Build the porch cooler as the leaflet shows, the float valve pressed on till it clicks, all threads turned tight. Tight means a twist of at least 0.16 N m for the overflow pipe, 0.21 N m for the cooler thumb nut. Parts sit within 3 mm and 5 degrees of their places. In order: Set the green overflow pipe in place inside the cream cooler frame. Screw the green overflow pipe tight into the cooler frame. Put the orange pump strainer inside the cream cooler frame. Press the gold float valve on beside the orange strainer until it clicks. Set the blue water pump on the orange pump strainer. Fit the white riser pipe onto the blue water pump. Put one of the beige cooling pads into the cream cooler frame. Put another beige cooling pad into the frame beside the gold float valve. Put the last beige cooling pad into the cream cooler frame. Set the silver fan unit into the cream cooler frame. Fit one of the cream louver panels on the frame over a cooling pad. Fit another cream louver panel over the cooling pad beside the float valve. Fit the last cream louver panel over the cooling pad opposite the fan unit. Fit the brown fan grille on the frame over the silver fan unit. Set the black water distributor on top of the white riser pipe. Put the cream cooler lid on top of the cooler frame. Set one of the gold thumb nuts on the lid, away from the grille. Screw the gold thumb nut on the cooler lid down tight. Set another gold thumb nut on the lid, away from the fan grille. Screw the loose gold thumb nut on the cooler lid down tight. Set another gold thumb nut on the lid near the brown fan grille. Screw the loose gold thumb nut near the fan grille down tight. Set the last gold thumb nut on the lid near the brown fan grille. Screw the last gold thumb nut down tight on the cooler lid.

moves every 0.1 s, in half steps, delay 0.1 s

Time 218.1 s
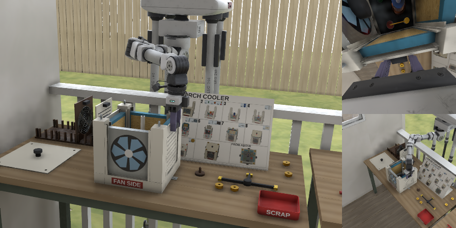C517 R509619586499600501527500596047e466558666

R500474500
R498444499
R496410505
R488396517500500500507
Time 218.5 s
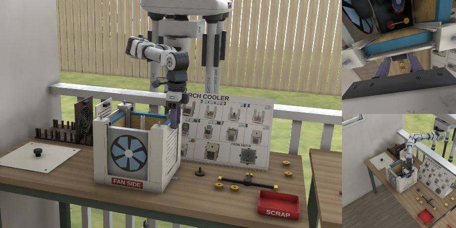C517 R509616586499600501527500596047e467555667

R467406540
R445434565
R427472586
R420496596
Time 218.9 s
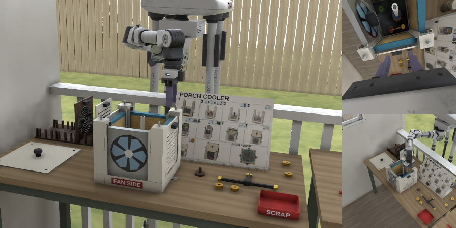C517 R504597591499600500527500596047e461545674

R418510601
R415512602
R415512602
R416512600
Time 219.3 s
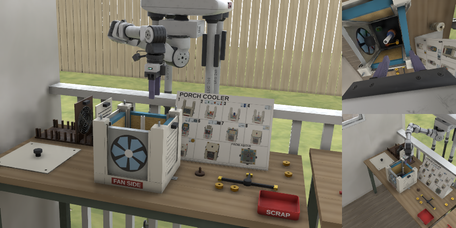C517 R486596613499600500527500596054e443542693

R416512600e439508611
R416512600
R415512602
R418510601
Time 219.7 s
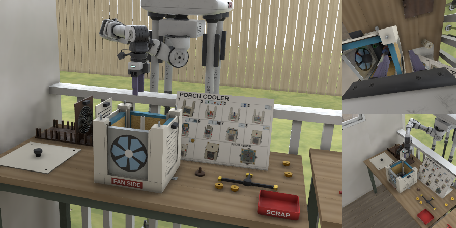C517 R468598633500600500527500596054e430543716

R418510601
R417510599
R416512600e491524619
R417510599
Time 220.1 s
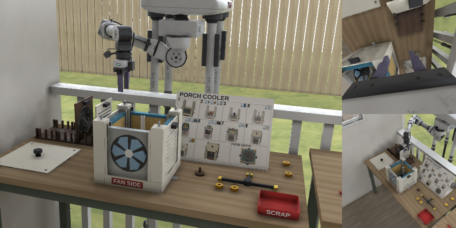C517 R451600654500600500527500596054e425545741

R423510593
R432510584
R449520560
R468528538
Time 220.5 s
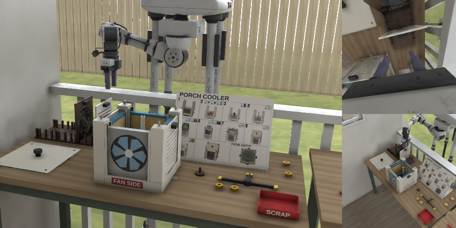C517 R437602671500600500527500596054e425550763

R486528516
R496520505
R500510500
R500506500
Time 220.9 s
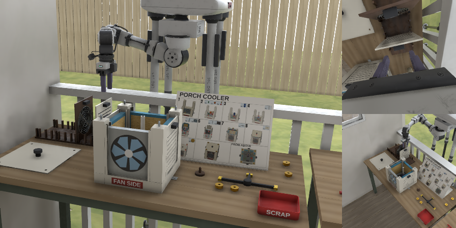C517 R431607678500600500527500596054e426553769

R500504500
hold
hold
hold
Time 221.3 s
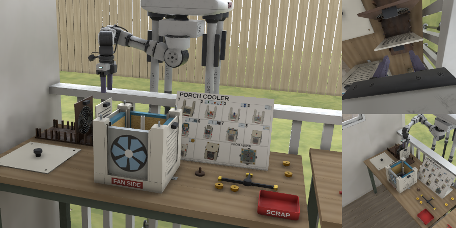C517 R431608678500600501527499596054e426553769

R500522500
R501544498
R501558498
R501558498
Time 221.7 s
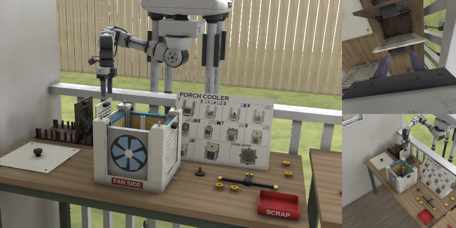C517 R431614678500600501527499596054e426555769

R500556500
R500552500e494534499
R500536500e496526500
R500522500500500500460
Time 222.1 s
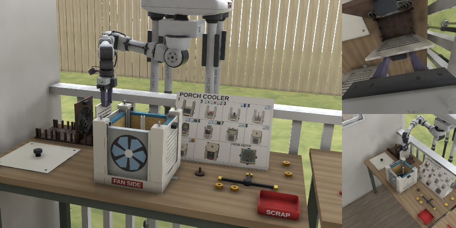C517 R431625678500600501527499596054e424561768

R500508500500500500460
R500504500500500500460
R500502500500500500460
R500502500500500500490
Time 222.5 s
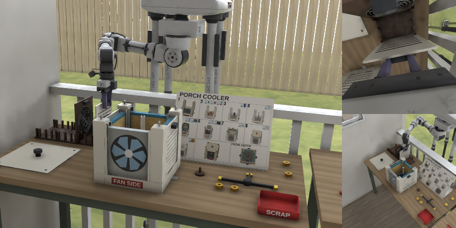C517 R431627678500600501527499596040e424563768

R500502500500500500490
R500502500500500500490
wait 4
R498474499
R498442499
R500404500
